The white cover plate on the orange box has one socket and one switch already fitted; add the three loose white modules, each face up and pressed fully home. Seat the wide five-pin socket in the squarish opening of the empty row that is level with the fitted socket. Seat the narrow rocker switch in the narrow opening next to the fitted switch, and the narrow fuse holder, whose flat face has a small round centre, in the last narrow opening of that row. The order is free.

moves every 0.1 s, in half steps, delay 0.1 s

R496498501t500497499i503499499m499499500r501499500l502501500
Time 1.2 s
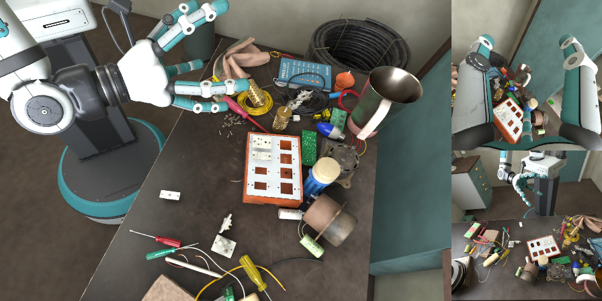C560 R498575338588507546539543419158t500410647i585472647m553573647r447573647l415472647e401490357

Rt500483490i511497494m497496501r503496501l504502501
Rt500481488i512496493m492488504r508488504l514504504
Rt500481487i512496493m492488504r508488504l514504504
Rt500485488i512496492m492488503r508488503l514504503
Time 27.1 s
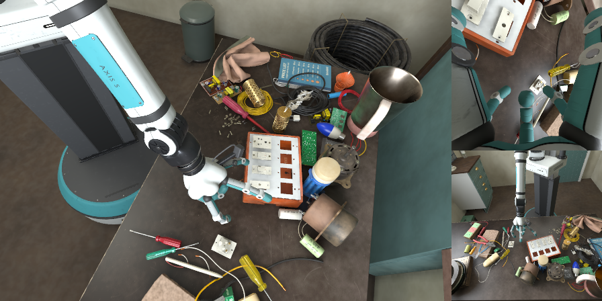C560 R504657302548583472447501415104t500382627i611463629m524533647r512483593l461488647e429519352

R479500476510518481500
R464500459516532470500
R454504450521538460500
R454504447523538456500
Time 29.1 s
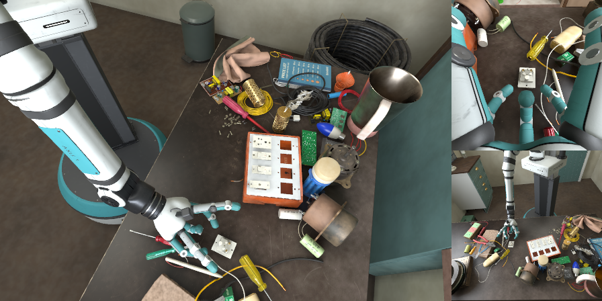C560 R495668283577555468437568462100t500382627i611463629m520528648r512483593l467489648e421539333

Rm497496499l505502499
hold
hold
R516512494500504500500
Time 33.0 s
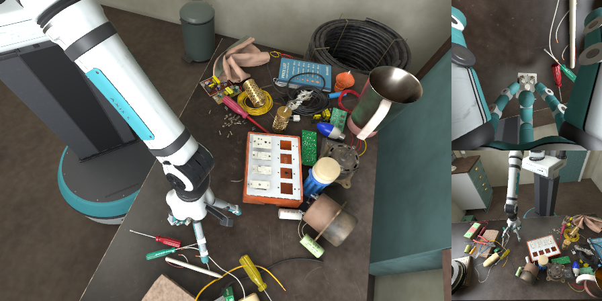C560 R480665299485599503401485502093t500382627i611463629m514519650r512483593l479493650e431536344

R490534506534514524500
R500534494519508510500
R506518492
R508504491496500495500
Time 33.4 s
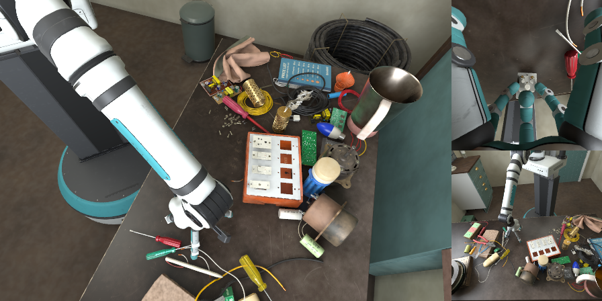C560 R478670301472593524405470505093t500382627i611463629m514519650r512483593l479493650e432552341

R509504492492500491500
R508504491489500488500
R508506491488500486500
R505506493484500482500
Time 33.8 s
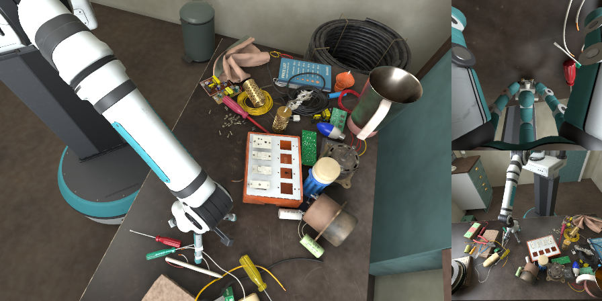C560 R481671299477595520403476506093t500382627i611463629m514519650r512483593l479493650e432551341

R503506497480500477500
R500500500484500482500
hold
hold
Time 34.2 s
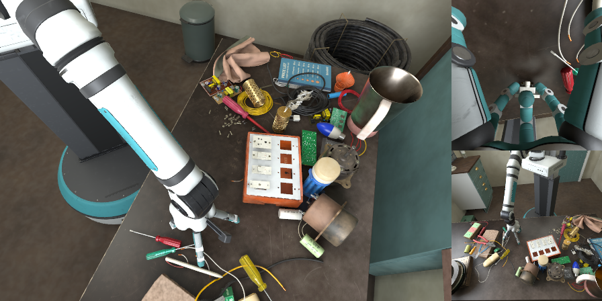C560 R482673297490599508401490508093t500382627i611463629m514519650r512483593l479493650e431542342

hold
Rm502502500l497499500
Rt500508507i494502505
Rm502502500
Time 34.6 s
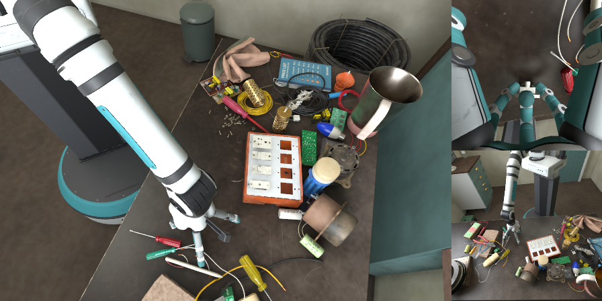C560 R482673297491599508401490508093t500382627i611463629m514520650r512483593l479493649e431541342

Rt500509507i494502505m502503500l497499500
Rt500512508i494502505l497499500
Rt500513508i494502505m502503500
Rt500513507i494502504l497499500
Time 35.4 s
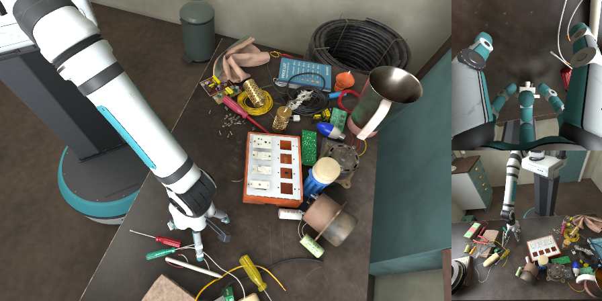C560 R482673297491599508401490508079t500409645i598468640m518525650r512483593l472491649e431541342

Rt500506501i494502504m501503500
R496498501497500497500t500506500i495501502m501503499l497499499
R494496505487500485500t500505500m502502499
R489492509475500471500t500506500i499500500m502502499l497499499
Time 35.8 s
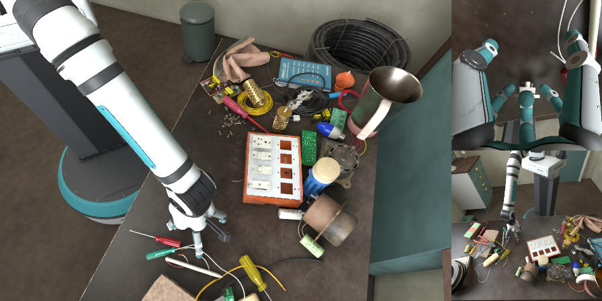C560 R482673297491599507401491508075t500418647i591470644m520528649r512483593l469490649e431541342

R486488512468500464500i498501500m502502499
R485490513466500461500i497501501m502502499l497499499
R485494513463500458500l497499499
R485496513463500458500i497501501m500500499
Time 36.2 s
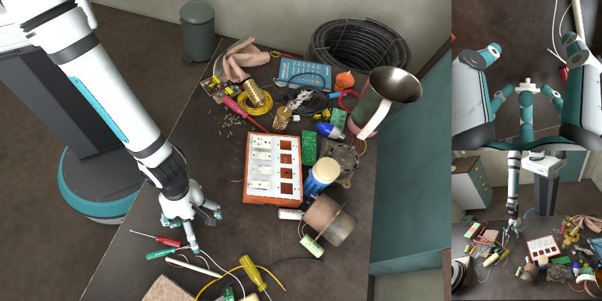C560 R481672299515598486402516507074t500424647i588471645m522530648r512483593l466489648e428526345

R485496513463500458500i497501501l500500499
R485498510462504456500
R488502511462506456500i497501500
R489506509462506456500
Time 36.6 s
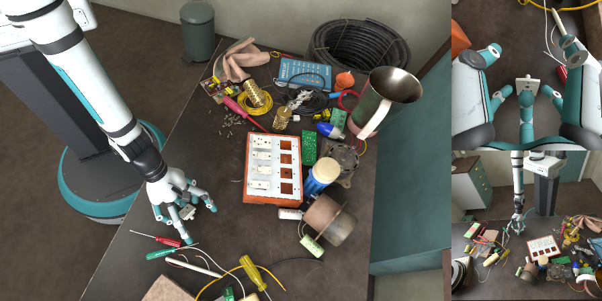C560 R479671301546578459414550499073t500424647i584472646m522530647r512483593l465489647e428525346

R491508508459504456500i498501501
R492506507463504461500i497501501
R494504505476502476500i497501501
Ri498501500
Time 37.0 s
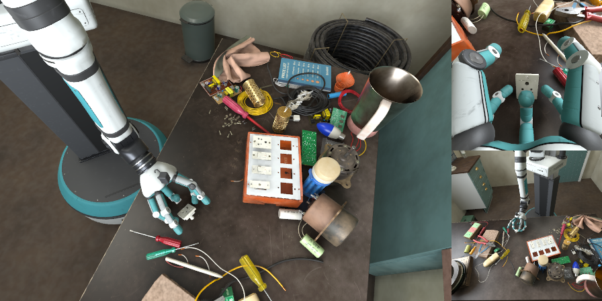C560 R478671302562552441429569487073t500424647i582473647m522530647r512483593l465489647e432537344

Ri498501500
hold
Ri498501500
Ri498501500
Ri498500500
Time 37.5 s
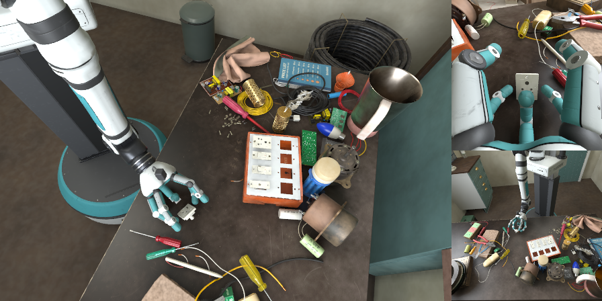C560 R478672302564547439432571484073t500424647i577475647m522530647r512483593l465489647e433540344

Ri498500500
Ri498500500
Ri498501500
Ri498501500
Ri498501500l502501500
Ri498501500m498498501l503501501
Ri498501500
Ri498501500m498498501l503501501
Ri498501500m498498501l503501501
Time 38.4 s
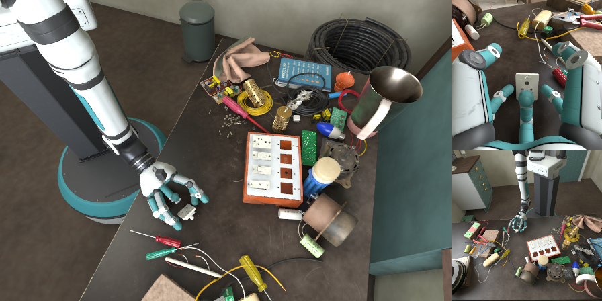C560 R478672302564547439432571484072t500424647i572477647m521529648r512483593l468490648e433540344

Rm498497501
Rm498497500l503501500
Ri499500500m497496499l504501499
Rm497495499l504501499
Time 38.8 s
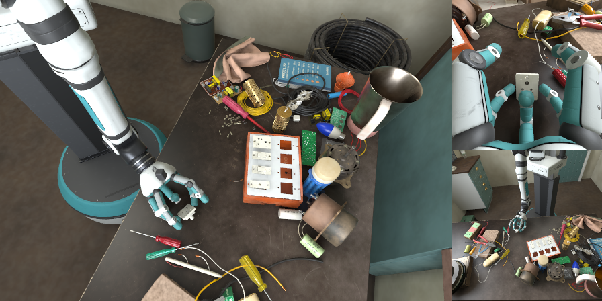C560 R478672302564547439432571484070t500424647i571477647m519526649r512483593l470490648e433540344

Rl504501499
Rm497496499
Rm497496498l503502500
hold
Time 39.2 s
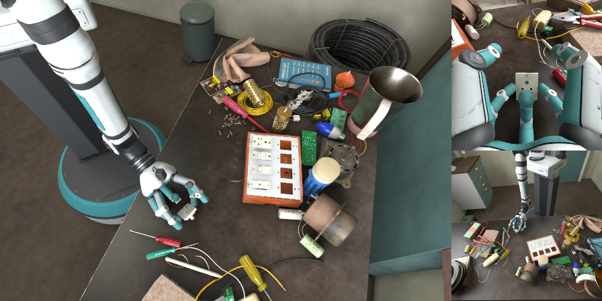C560 R478672302564547439432571484068t500424647i570477647m517523648r512483593l473491648e433540344

Rl503503500
R498480501501500502500m497497499l504504499
R498454501505500506500
R511432506510496515500
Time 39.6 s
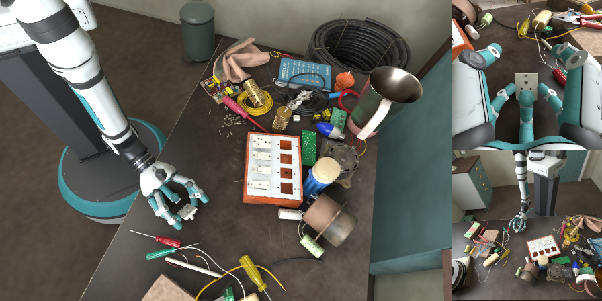C560 R478671302564548439431571484067t500424647i570477647m517522648r512483593l472491649e432539344

R527426516516492521500
R550440530517486522500
R572464543515482524500
R584478551515478524500
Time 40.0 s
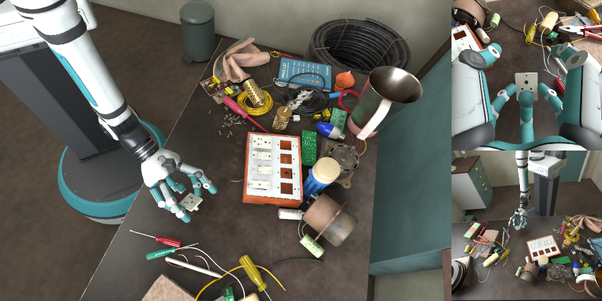C560 R485657307559563450422561486068t500424647i570477647m517522648r512483593l472492649e429517354

R589482553514478522500
R589482553514478522500
R587482554514478522500
R587480554513478521500
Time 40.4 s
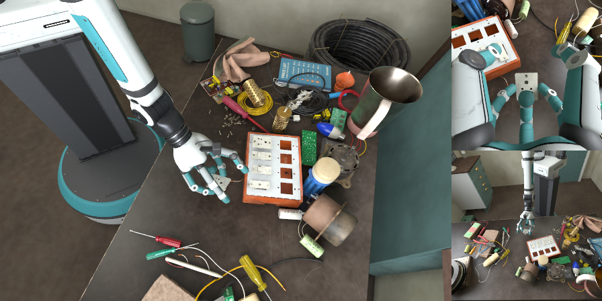C560 R502655317555576464416551479068t500424647i570477647m517522648r512483593l472492649e431514360

R589482553510478521500
R590482554510478521500
R588484556510478521500
R588482556508478522500
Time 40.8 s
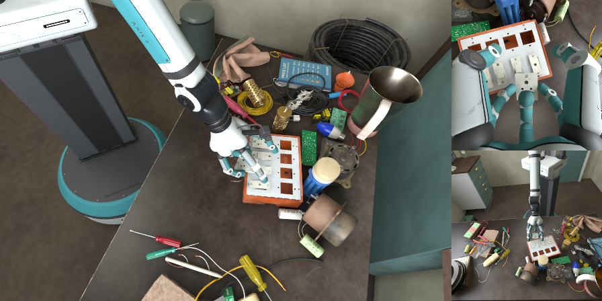C560 R521652329547586479413539469068t500424647i570477647m517522648r512483593l472492649e436516367

R588482556507480520500
R586486553507480517500
R580494549507480517500
R568512541506484516500
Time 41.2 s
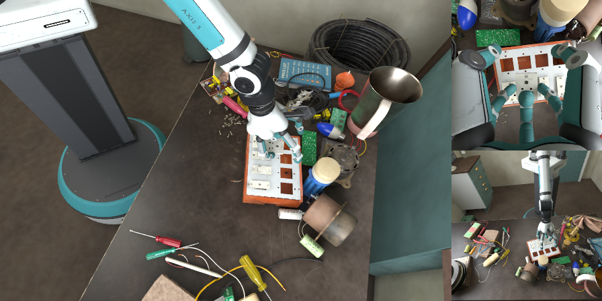C560 R540649340535593490414528457068t500424647i570477647m517522648r512483593l472492649e443526372

R549536532505488514500
R528542520504492510500
R511522509
hold
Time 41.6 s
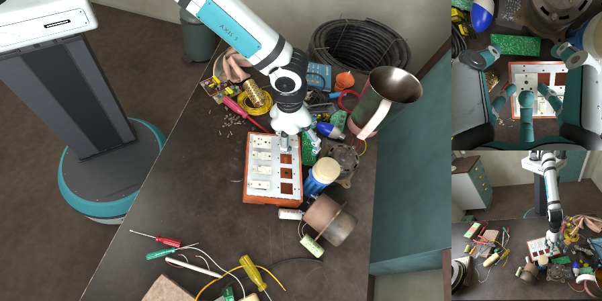C560 R552656348524597496416519450068t500424647i570477647m517522648r512483593l472492649e450545374

hold
hold
hold
R497504503503502497500
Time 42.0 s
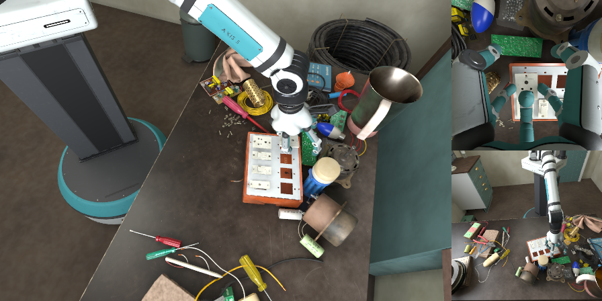C560 R552656348525597497416520450068t500424647i570477647m517522648r512483593l472492649e450546374

R494512505505506496500
R494514505
R495512504502502499500
R497514503
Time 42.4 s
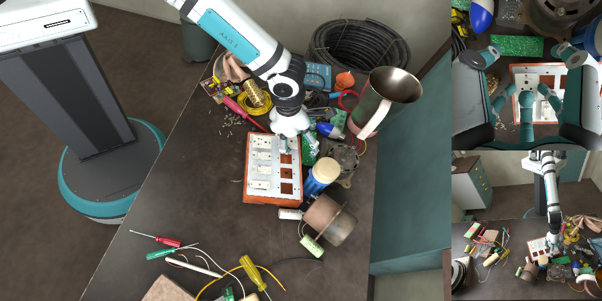C560 R552658348526596498415522453068t500424647i570477647m517522648r512483593l472492649e450547374

R496512501
R497506500
hold
hold
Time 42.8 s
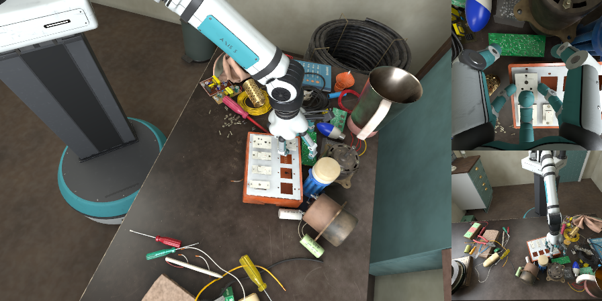C560 R552661349526596498415522453068t500424647i570477647m517522648r512483593l472492649e450549374

hold
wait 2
R495496504
hold
hold
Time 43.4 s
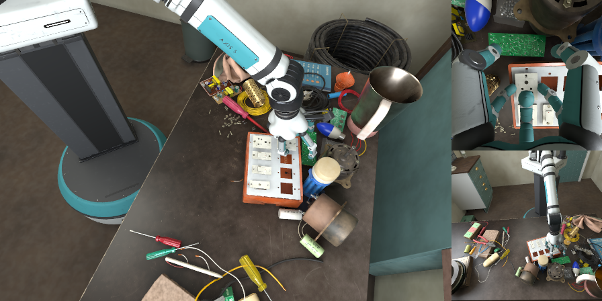C560 R551661349526596498415522453068t500424647i570477647m517522648r512483593l472492649e450548374

R497496500
hold
Rm502503500l497499500
hold
Rl497499500
Rm502503500
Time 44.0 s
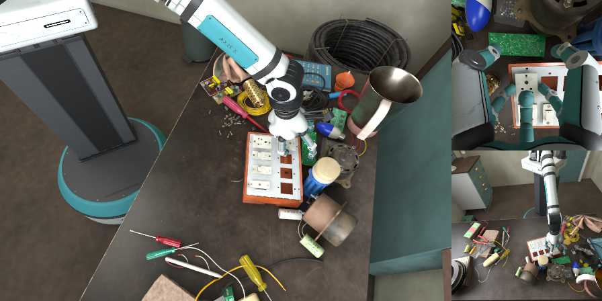C560 R551661349526596498415522453069t500424647i570477647m519524648r512483593l470492649e450548374

Rl497499500
Rm501503499l497498499
hold
Rl498498499
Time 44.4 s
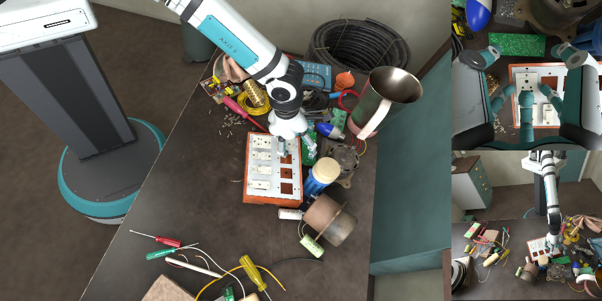C560 R551661349526596498415522453071t500424647i570477647m520527648r512483593l467490649e450548374

Rm500500499l499499499
Rm500500499l500500499
Rl501500499
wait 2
R496490501
R492482497
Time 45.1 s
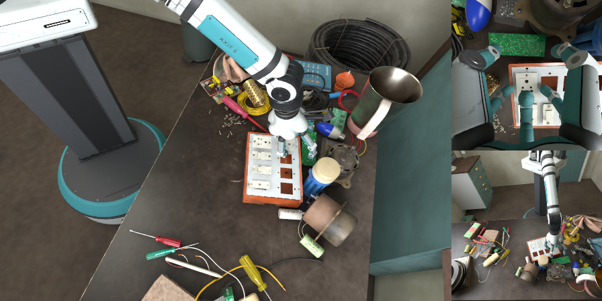C560 R551661349526596498415522453072t500424647i570477647m520528646r512483593l467489647e450548374

R483484486
R475492477
R479502482
R489504491
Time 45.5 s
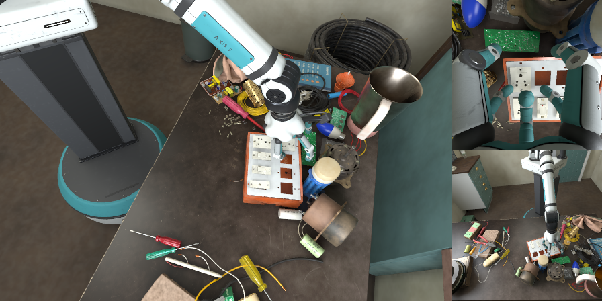C560 R548659345526596498415523453072t500424647i570477647m520528646r512483593l467489647e449544373

R494508500
R497508503
hold
hold
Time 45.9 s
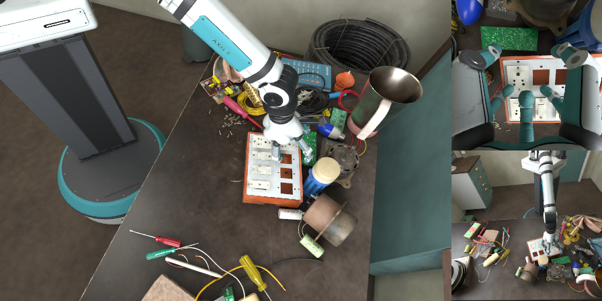C560 R548661345526596499415523453072t500424647i570477647m520528646r512483593l468489646e449545372

R497502500
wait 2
R484472503t500518500i483505499m512516500r494509519l478494500
R470444505t500516500i487504500m515521500r472540548l468491499
R457424500499500496500t500509500i493502500m515521500r458559549l472491499
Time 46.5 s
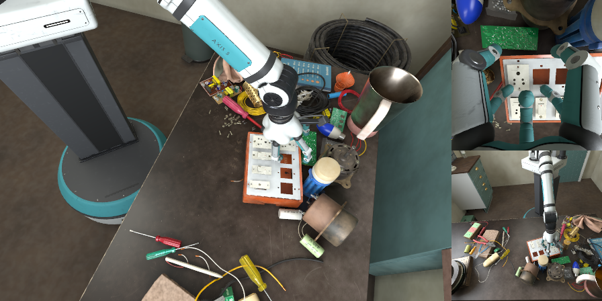C560 R546660345526597499415522453070t500428647i567478647m522530647r511484597l464488647e448542372

R445426495498500494500t500496499i504499500m511515499r456561533l483494499
R440424489496500493500t500491500i509497500m508512500l490497500
R437426489498500494500t500489500i511497500m507510500r480528502l491497501
R436426487498500494500t500488500i511496500m507510500r487518500l490497501
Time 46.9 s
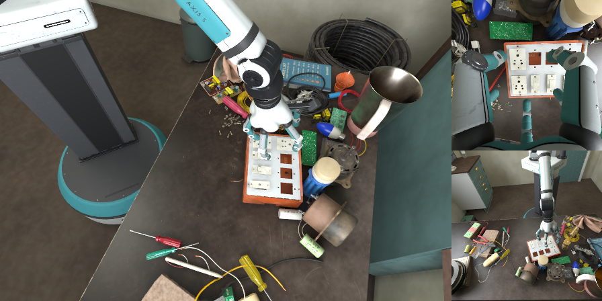C560 R536644344530595497416525453109t500434646i562480647m538553647r467545647l436479646e441521372

R441432488498500494500t500490500i511496500m507509500r490514500l490497500
R462456493t500490500i511496500m507509500r492511499l490497500
Rt500490500i511497499m507509499r493510499l489497499
R497498500t500493501i509497500m506508500r494508500l491497500
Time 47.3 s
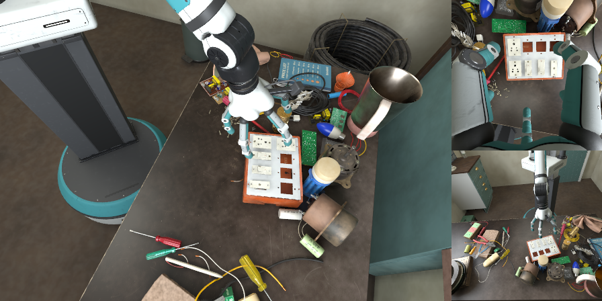C560 R525631341534594495417528452148t500418647i579474647m548566647r452566647l422475647e431506373

R498498501500500500500r496505500
Rt500497500l498499500
hold
Rt500498499
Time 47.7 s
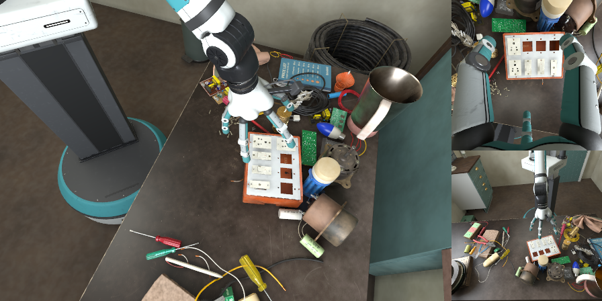C560 R525631341534594496417528452158t500412647i586472647m553573647r447573647l415472647e431506373

hold
hold
hold
hold
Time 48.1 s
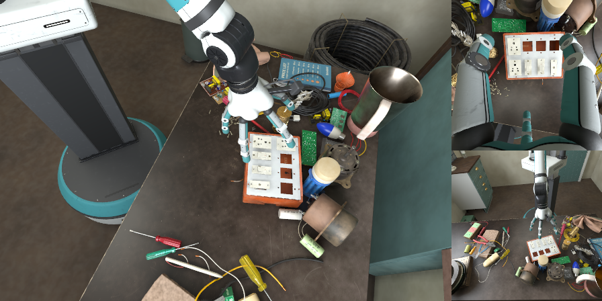C560 R525631341534594496417528452158t500410647i586472647m553573647r447573647l415472646e431506373

hold
hold
hold
hold
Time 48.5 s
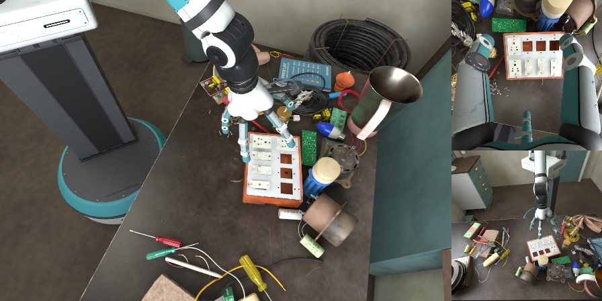C560 R525631341534594496417528452158t500410646i586472647m553573647r447573647l415472646e431506373

done
